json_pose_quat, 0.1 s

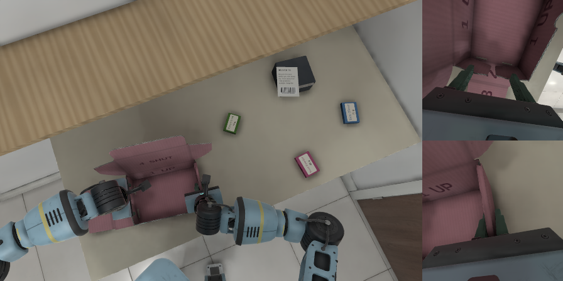R 466 -123 33, 52 4 -86, 5 -100 -2, 13. L 460 107 89, 3 0 -100, -100 -2 -3, 80. Base. Camera 365 -133 1069, 24 -5 -97, -18 -98 1
{"right": {"position": [0.466, -0.123, 0.033], "rotation": [0.016, -0.963, -0.024, -0.269], "gripper": 0.013}, "left": {"position": [0.460, 0.107, 0.089], "rotation": [0.010, -0.715, 0.699, -0.010], "gripper": 0.080}, "base": [0.000, 0.000, 0.000]}

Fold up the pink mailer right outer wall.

{"right": {"position": [0.469, -0.127, 0.018], "rotation": [0.010, -0.963, -0.021, -0.268], "gripper": 0.012}, "left": {"position": [0.462, 0.109, 0.074], "rotation": [-0.001, -0.714, 0.700, 0.001], "gripper": 0.081}}
